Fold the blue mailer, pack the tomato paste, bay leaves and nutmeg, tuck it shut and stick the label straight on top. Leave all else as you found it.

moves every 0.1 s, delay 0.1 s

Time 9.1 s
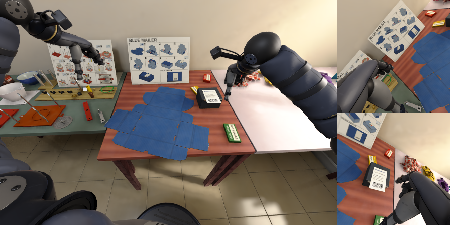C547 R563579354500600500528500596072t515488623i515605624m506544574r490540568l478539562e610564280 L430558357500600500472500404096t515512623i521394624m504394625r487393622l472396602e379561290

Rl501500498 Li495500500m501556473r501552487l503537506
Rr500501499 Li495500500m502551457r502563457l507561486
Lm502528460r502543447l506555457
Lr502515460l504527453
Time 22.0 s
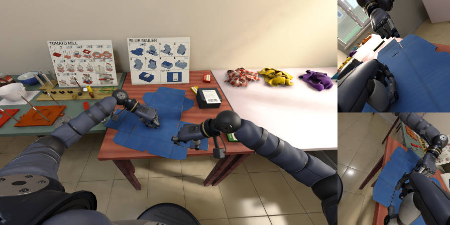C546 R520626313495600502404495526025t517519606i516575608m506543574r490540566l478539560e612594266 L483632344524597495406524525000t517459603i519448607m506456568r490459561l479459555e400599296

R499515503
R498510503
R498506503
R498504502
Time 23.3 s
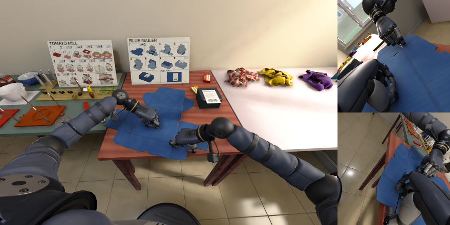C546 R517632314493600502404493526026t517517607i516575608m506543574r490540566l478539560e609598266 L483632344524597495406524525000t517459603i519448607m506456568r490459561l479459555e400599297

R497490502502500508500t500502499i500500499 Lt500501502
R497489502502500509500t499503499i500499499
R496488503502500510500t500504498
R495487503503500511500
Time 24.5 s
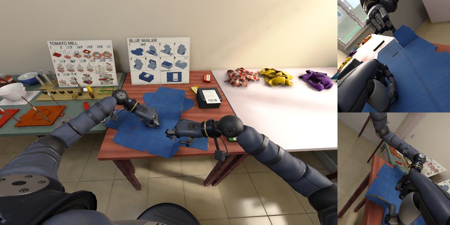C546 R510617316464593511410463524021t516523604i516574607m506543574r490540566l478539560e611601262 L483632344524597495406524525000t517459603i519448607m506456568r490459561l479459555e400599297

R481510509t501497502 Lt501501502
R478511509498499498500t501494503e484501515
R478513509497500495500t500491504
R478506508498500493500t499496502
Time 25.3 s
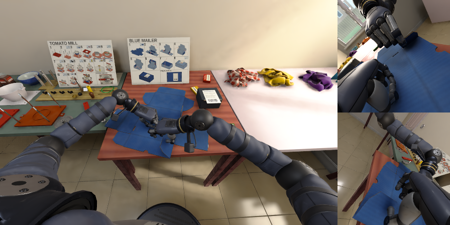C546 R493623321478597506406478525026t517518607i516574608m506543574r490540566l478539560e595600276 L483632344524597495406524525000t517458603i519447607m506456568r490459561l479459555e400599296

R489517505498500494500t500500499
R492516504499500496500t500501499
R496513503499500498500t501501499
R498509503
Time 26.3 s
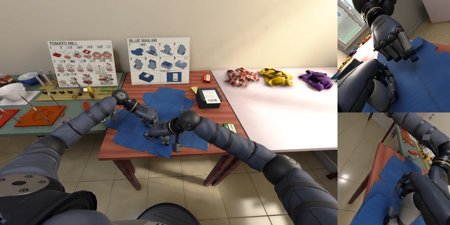C546 R489630322487599504404487525025t517519606i516574608m506543574r490540566l478539560e587600280 L483632344524597495406524525000t517459603i519448607m506456568r490459561l479459555e400599297

R499476502 L499486500t499515503i498485501m500501503r500500502l500500502
R500461505501500501500t499502500i500495500 L488472505499500499500t499521502i497479500m500500506l500500503
R500456511501500502500i500495500 L475466510500500500500t500517500i498481500r500500502l500500502
R498466525501500505500t500503500 L465477516500500502500t500510500i499490500r500500502
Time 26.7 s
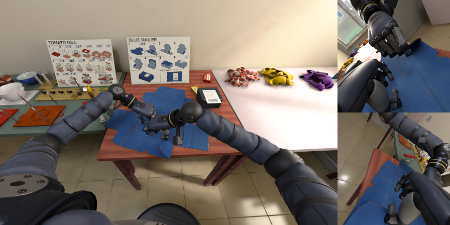C547 R488617323486599504404485525018t517523606i517568608m506543574r490540566l478539560e587595282 L479624344524597494406525525016t516475607i517431608m506457573r490459563l478460558e399597296

R497483539501500507500t500503500i500495500 L460490523501500504500l500501501
R497506541502500507500t500504500i500495500 L459497527501500505500t500501500r500500502
R498524534502500505500t500504500i500495500 L459499527501500505500
R499533519501500503500t501504500i501495500 L459499525501500505500t500499500i500501500r500501501l501500501
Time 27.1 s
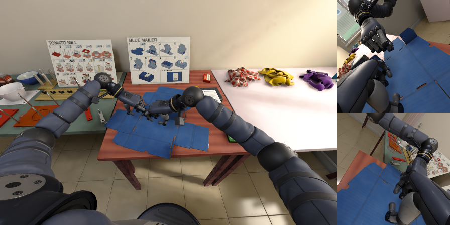C547 R487614338477597506406476525011t517527606i518563608m506543574r490540566l478539560e583592286 L462620354518598495405519525026t517482607i517425608m506456574r490459565l478461559e396591298

R499535506t501504500i501495500 L458499525502500506500e501486510
R500531501i501495500 L459500526502500506500e503486512
R501524500t500503500i500495500 L460500525502500505500
R500518500t499504500i500495500 L464501523501501505500
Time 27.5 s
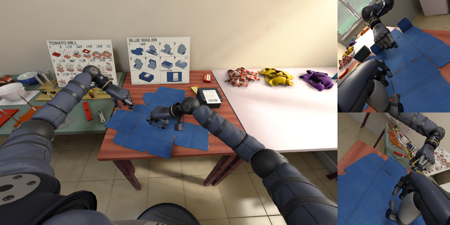C547 R487627342475597506407475525004t518531606i519557608m506543574r490540566l478539560e580598283 L443619366511599497404511525025t517481607i517426608m506456574r490460566l479461560e396585302

R500513500t500504500i501495499 L469502519501500505500
R500510499t500504500i501496499 L479507513
R501511499t500504500 L489511508501500502500
R500515499t500504500i500498500 L495509504
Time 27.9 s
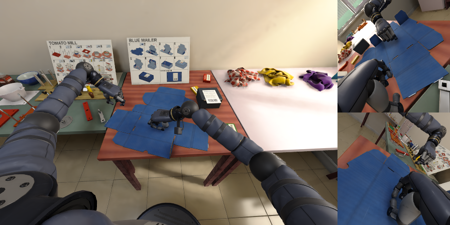C547 R487631342475597507407474525000t517535606i520552608m506543574r490540566l478539560e579600282 L431621374506600498404506525025t517481607i517426608m506456574r490460566l479461560e400582308

R499518500t501504500
R499519500t501505500
R498518500499500501500
Rt501505501 L499503503
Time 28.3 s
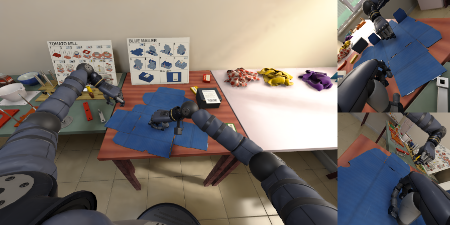C546 R487632343477597507406475525000t517538606i519551608m506543574r490540566l478539560e578601283 L430622375505600499404505526025t517481607i517426608m506456574r490460566l479461560e400582309

hold
Rt501501500i500498499
Rt501502499i500497498m500500498r500500498l501500498
Rm500500497r500500497l501500497 L499503503
Rt501502500m500500497r500500497 L499504504
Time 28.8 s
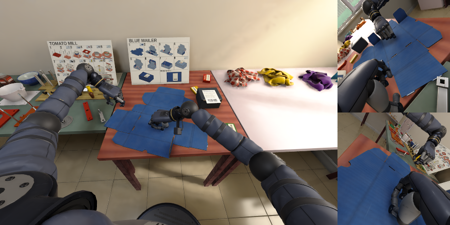C546 R487632343477597507406476525000t517539605i519551608m506543573r490540565l479539559e578600283 L430622374505600499403505526025t517481607i517426608m506456574r490460566l479461560e400582309

Rm500500497r500500497l500500498 L499504504
Rm500500497r500501498l500501498
Rr500501498 L499502503
hold
L499503502
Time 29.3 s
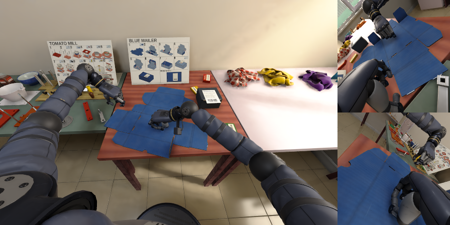C546 R487632343477597507406476525000t517539605i519551607m506544569r490541561l479540555e578600283 L430623375505600499404505526025t517481607i517426608m506456574r490460566l479461560e401582309

L498510503
L497518503
L498521503
L498518503
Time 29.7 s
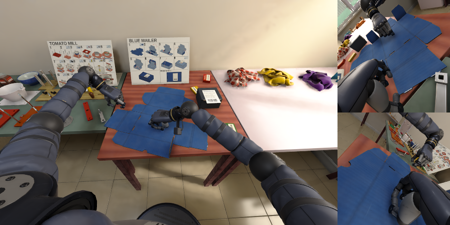C546 R487632343477597507406476525000t517539605i519551607m506543568r490541561l479540555e578600283 L429627375505600499404505526025t517481607i517426608m506456574r490460566l479461560e401583309

L499514502
L500511502
Rt501501500 L500509502
Ri500499499 L501507502
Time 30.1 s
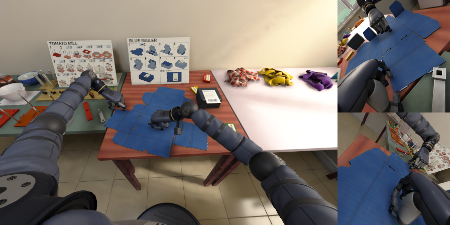C546 R487632343477597507406476525000t517539605i519551607m506543568r490541561l479540555e578600283 L429632375505600499403505526025t517481607i517426608m506456574r490460566l479461560e402585309

L501505502
Rt501501501
hold
Li499498501
hold
L502504501
L504504501i499497501
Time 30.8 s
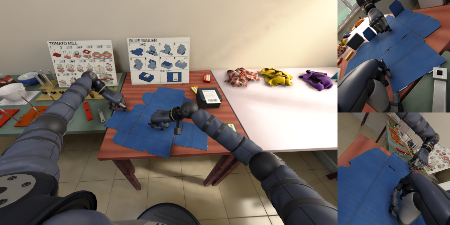C546 R487632343477597507406476525000t516539604i519551607m506543568r490541561l479540555e578600283 L430633375505600499404505526024t516481607i517427607m506456574r490460566l479461560e403586309

L505503501499500499500
L506502500499500498500
Rt501502501i500498499 L505498500498501496500i499498501
L503494501498501494500i500500501
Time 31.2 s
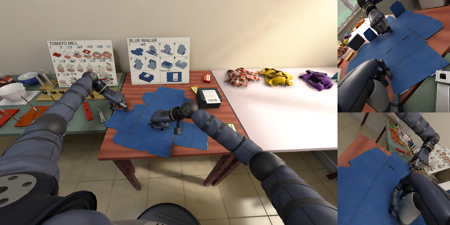C546 R487632343477597507406476525000t516539604i519551607m506543568r490541561l479540555e579600283 L432632375507600499404507525027t516482608i516424608m506456574r490460566l479461560e403586309

R499517500 L503491502498500492500i500501500
L503489501497500491500t500497497i500502499
L504488501497501490500t501496497
L505487501497501489500t502495497
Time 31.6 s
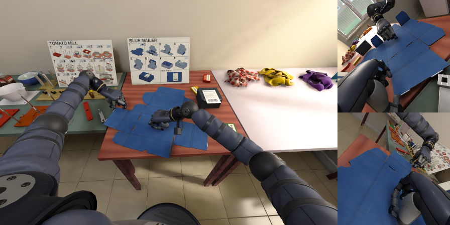C546 R487632343477597507406476525000t516539605i519550607m506543568r490541561l479540555e579600283 L432627374519598495405519525028t516484607i516425608m506456574r490460566l479461560e404585310

L507487500496500488500
L509488500496500488500t502495498
L512489499497501491500
L514491498t503497498
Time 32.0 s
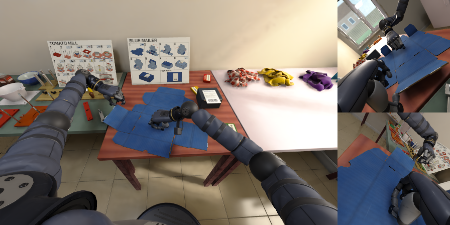C546 R487632343477597507406476525000t516539605i519550607m506543568r490541561l479540555e579600283 L435620374535594492410535524024t517480606i516426607m506456574r490460566l479461560e406584312

L515494498t502498499
L516496498e495503495
L517501497t502501501
L519507497t502502501
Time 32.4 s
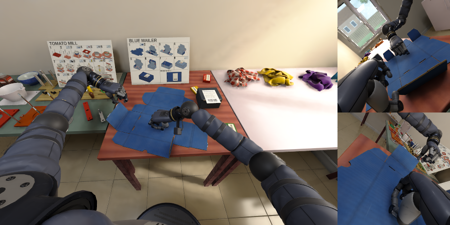C546 R487632343477597507406476525000t516539604i519550607m506543568r490541561l479540555e578600283 L440615373536593491410537525021t517477604i516426607m506456574r490460566l479461560e404585311

L520510497499500500500t502503502
L519511497499500501500t502505503
L517512497499500502500t501508503
L514508498499500501500t500507502
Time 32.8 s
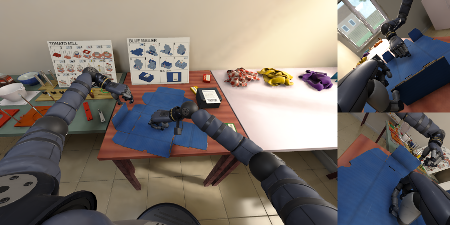C546 R486632343476597507406475525000t516540604i519551607m506543568r490541561l479540555e578600283 L448617371534594491410535525023t519479605i516426607m506456574r490460566l479461560e403587309

L508503500t499504501
Lt500502501
Rt501501501 L501502502500500500500
Lt501499500
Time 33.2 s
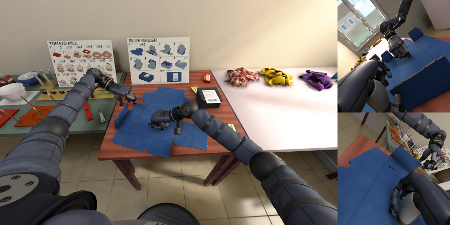C546 R487632343477597507406476525000t516540604i519551607m506543568r490541561l479540555e578600283 L451617369533594491409534525028t519484607i516426607m506456574r490460566l479461560e403589308

Ri500499500 Lt501498500
L499501503
L498489504t501498499
L497476506501500501500t501498499
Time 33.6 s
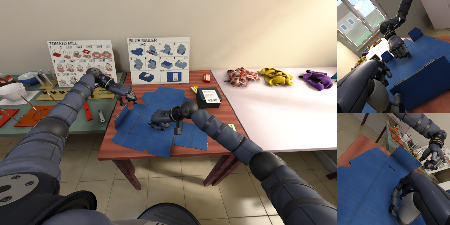C546 R487632343477597507406476525000t516539604i519551608m506543568r490541561l479540555e578600283 L451616370533594491409534525027t519483607i516426607m506456574r490460566l479461560e403589308

L497477517505499505500t500498499
L498489527509499510500t500498499
L502511525510499513500t498499500
L506532516509499514500t497500500
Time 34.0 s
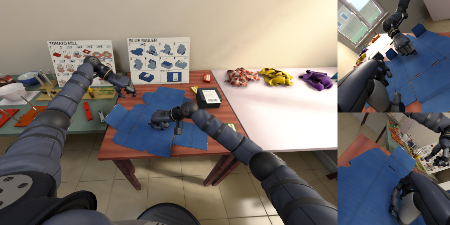C546 R487632343477597507406476525000t516540604i519551608m506543568r490541561l479540555e578600283 L450608377523597501406522527025t520481606i516426607m506456574r490460566l479461560e405583312

L506542507506499511500
L504542502503499507500e499510494
L502536500501500504500
L500528501
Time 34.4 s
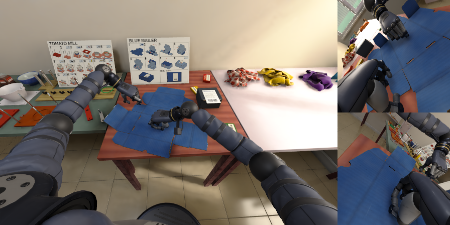C546 R487632343477597507406476525000t517540604i519551608m506543568r490541561l479540555e578601283 L452625379508599509404505526025t517481606i516426607m506456574r490460566l479461560e407587311

L500520502
L501513502
L501509501
L501507501
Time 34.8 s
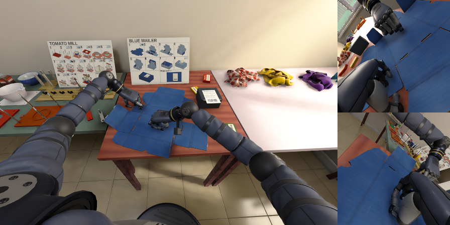C546 R487632343477597507406476525000t516540604i519551608m506543568r490541561l479540555e578601283 L453632379507599509404505527025t517481606i516426607m506456574r490460566l479461560e408589310

L500505502
Li500499501
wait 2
L502504501
L505504500i500498502
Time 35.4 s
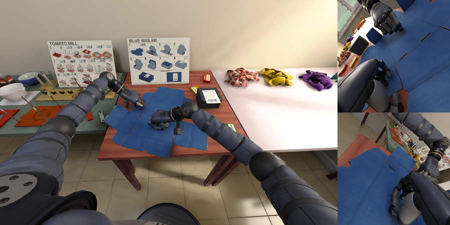C546 R487632343477597507406475525000t516540604i519551608m506543568r490541561l479540555e578601283 L453633379508599509404505527024t517481606i517427606m506456574r490460566l479461560e408590310

L506503500499500499500i499497502
L505502501499500498500
L504499501498500496500t501499500i499497502
Rt501502501i500498499 L503494501498501494500
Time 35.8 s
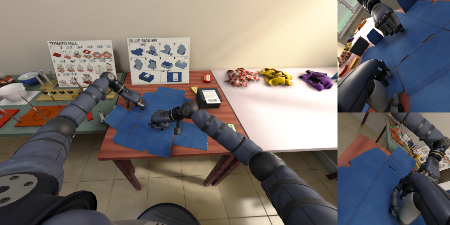C546 R487632343477597507406476525000t516539605i519551608m506543568r490541561l479540555e579601283 L455633379509599509404506526026t517482607i516426608m506456574r490460566l479461560e408590310

L503491501498501492500t501497499i500501500
L503490501497501491500t500496498i500501499
L504490500497502490500
L505489500497502489500i500501499
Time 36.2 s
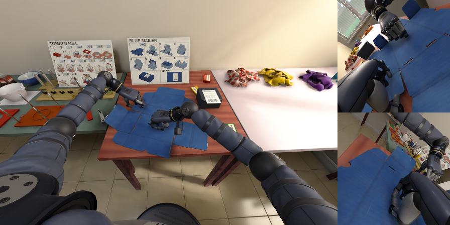C546 R487632343477597507406476525000t516539605i519550608m506543568r490541561l479540555e579600283 L456628378519598506405517527028t517483608i516425609m506456574r490460566l479461560e409590310

L507488500496502487500t500495498
L509488500496502487500t500495498
L511490499497501492500
L513493499t500496499
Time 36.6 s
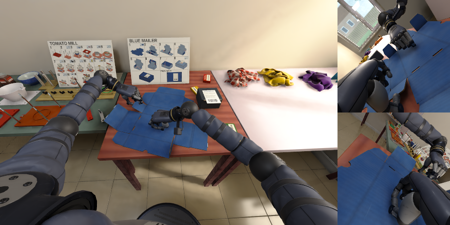C546 R487632343477597507406476525000t516539605i519550608m506543568r490541561l479540555e579601283 L458622378536593501410534528025t517481606i516426608m506456574r490460566l479461560e410590311

L514495499t501497499
L515497499t501499500
L516503499t502500500
L518508498t501502501
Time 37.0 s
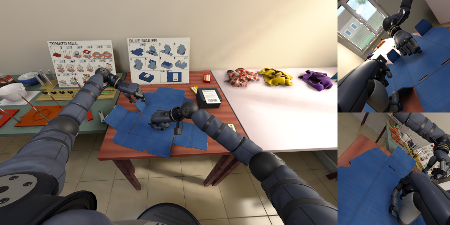C546 R487632343477597507406476525000t516540605i519551608m506543568r490541561l479540555e579601283 L462617377538593501411536528021t516477604i516426608m506456574r490460566l479461560e410591312

L521511498t501503502
L522513497499500502500t501505503
L522515497500500505500t501509504e502504499
L521508497501500506500t500504502
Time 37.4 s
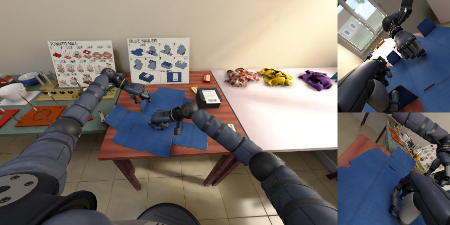C546 R487632343476597507406475525000t516540605i519551608m506543568r490541561l479540555e578601283 L470618375536593501410535528022t517478605i516426608m506456574r490460566l479461560e412593311

L521509496502499508500t499503501
L521513497502499508500
L518516498502499507500t499500500
L514518499502499506500
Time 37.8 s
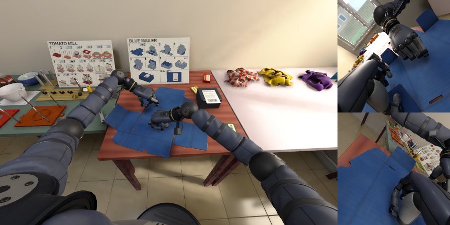C546 R487632343477597507406476525000t516540605i519551608m506543568r490541561l479540555e578601283 L480622372525597504407523528027t517483607i516426608m506456574r490460566l479461560e413594312

Rt501501500 L509518499501499506500t500499500
L507517500501500504500t501499500
Ri500499499 L504514501500500502500t501499499
L501510502t501499499
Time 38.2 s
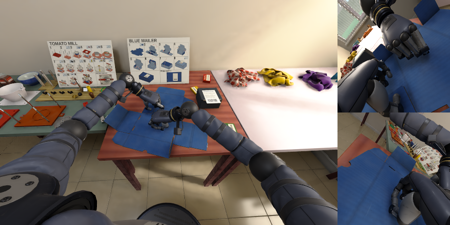C546 R487632343477597507406476525000t516540604i519551608m506543568r490541561l479540555e578601283 L484629371517598507405514527026t517482607i516426608m506456574r490460566l479461560e415596311

L500508502t501499500
Lt501499500
Lt502499500
hold
L501505502t503500500
L501492501
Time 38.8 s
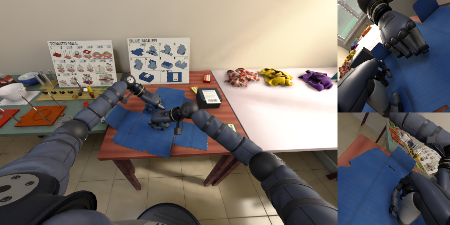C546 R487632343477597507406476525000t516539604i519551607m506543568r490541561l479540555e578601283 L485630371516599507405513527024t517480606i516426608m506456574r490460566l479461560e416596312

L500477501
L495462502
Rt501501501 L489458501499500500500t498500501
L474468498496500502500t497500501
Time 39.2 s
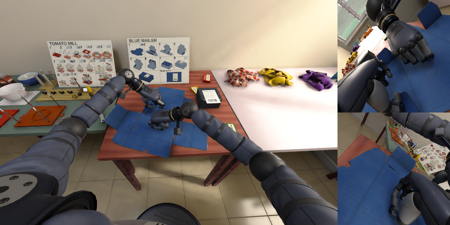C546 R487632343477597507406476525000t516540604i519551607m506543568r490541561l479540555e578601283 L484620371516598507405514527024t520481606i516426608m506456574r490460566l479461560e415593313

L460481495494500503500t497500500
L454491491494500503500e472487489
L454497485495500504500
L460500475497500503500
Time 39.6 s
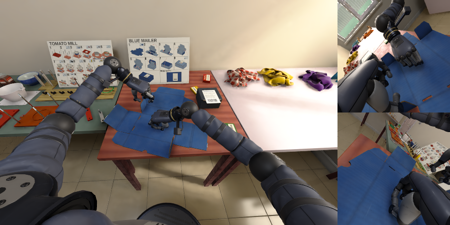C546 R487632343477597507406475525000t516540604i519551607m506543568r490541561l479540555e578600283 L469609367512599501404511526024t517481606i516426608m506456574r490460566l479461560e406586311

L467503466498500502500
L470504462499500502500
L472504461
L472505461500500502500
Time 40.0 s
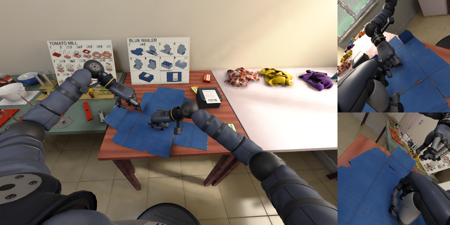C546 R487632343477597507406476525000t516540604i519551607m506543568r490541561l479540555e578600283 L452609350508600499404508526024t517481606i516426608m506456574r490460566l479461560e385580293

L473507462
L477518470499500501500
L483530480499500501500
L490537492
